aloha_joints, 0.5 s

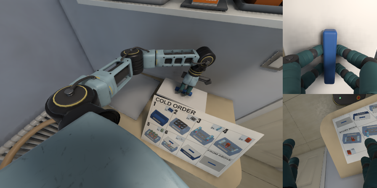R joints 116 68 -81 120 117 -113 -32, 353 -260 388, 0 0 -100, 0 100 0, 112, tips 19 -66 131, 19 66 131, -19 66 131, -19 -66 131. L joints 80 27 -79 76 -97 97 -115, 539 134 176, -7 1 -100, -95 -30 6, 13, tips 19 14 129, 19 -15 130, -19 -15 130, -19 14 130. Torso joints 782. Base. Head 46 53. Camera 106 52 624, 42 43 -80, 72 -70 0
[1.403, 0.476, -1.386, 1.320, -1.699, 1.685, -2.013, 0.12, 0.019, 0.014, 0.129, 0.019, -0.015, 0.130, -0.019, -0.015, 0.130, -0.019, 0.014, 0.130, 2.023, 1.192, -1.413, 2.101, 2.034, -1.967, -0.554, 1.00, 0.019, -0.066, 0.131, 0.019, 0.066, 0.131, -0.019, 0.066, 0.131, -0.019, -0.066, 0.131, 0.782, 0.000, 0.000, 0.000, 0.801, 0.924]

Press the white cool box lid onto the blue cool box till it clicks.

[1.398, 0.471, -1.394, 1.323, -1.724, 1.655, -2.006, 0.00, 0.019, -0.009, 0.117, 0.019, 0.023, 0.104, -0.019, 0.023, 0.104, -0.019, -0.022, 0.105, 2.022, 1.192, -1.414, 2.099, 2.033, -1.967, -0.556, 1.00, 0.019, -0.066, 0.131, 0.019, 0.066, 0.131, -0.019, 0.066, 0.131, -0.019, -0.066, 0.131, 0.782, 0.000, 0.000, 0.000, 0.800, 0.923]
